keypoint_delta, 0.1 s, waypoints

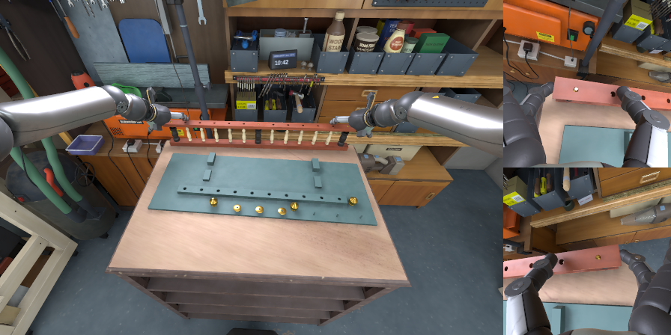R 368 519 692, -12 70 70, 97 22 -6, 86, tips 0 -52 145, 23 103 129, 0 51 146, -23 102 129. L -313 519 720, 18 70 69, 97 -22 -2, 86, tips 0 52 145, 23 -103 129, 0 -52 146, -23 -102 129. Base. Head 3 48. Camera 647, 0 74 67, 100 0 0

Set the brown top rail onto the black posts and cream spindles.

R490503502510501498481497503t500500500i500499501m500462495r500500500 L509501500492500497520497500t500500500i500500500m500539495r500500500 B501500500
